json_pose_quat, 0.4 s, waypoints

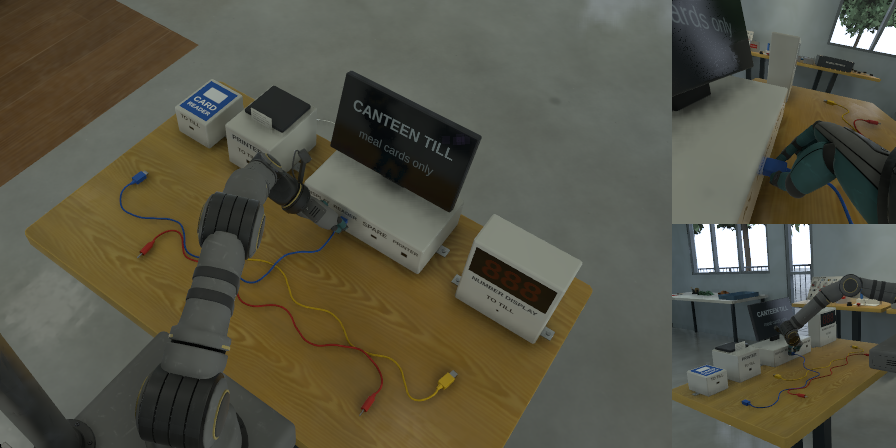R 599 114 798, 54 -11 -83, -22 -98 -1, 4, tips 9 28 103, 13 51 105, 6 38 52. Base. Camera -124 -334 1913, 51 32 -80, 58 -82 4
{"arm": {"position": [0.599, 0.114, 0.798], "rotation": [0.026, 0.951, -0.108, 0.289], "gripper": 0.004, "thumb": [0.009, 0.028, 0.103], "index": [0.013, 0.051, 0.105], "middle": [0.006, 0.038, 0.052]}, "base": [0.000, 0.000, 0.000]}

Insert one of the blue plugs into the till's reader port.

{"arm": {"position": [0.597, 0.113, 0.797], "rotation": [0.001, 0.956, -0.028, 0.293], "gripper": 0.000, "thumb": [0.020, 0.059, 0.088], "index": [0.020, 0.020, 0.088], "middle": [0.005, 0.038, 0.053]}, "base": [0.000, 0.000, -0.001]}
